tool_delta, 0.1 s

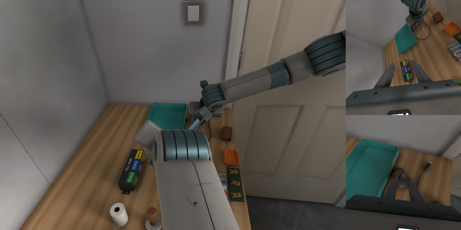R 84 564 717, -14 82 55, 99 13 6, 32. L -58 375 386, -23 63 74, 78 57 -24, 61. Camera 587, -3 59 81, 100 5 0

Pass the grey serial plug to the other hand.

R518493463503501491468 L500499520497509511496
